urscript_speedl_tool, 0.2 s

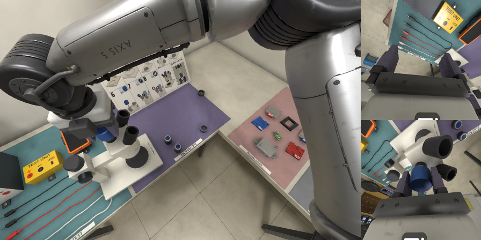R -188 304 159, 0 100 0, 97 0 24, 44. L -543 322 13, 0 100 0, 52 0 85, 94. Base. Camera 576, 0 85 53, 100 0 0

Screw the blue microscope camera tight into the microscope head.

speedl(in_tool([0.000, 0.000, 0.000, 0.00, 0.00, 2.10]), a=5) # right
rq_move(146) # right
speedl(in_tool([0.000, 0.000, 0.000, 0.00, 0.00, 0.00]), a=5) # left
rq_move(0) # left
set_base([0.000, 0.000, 0.00])
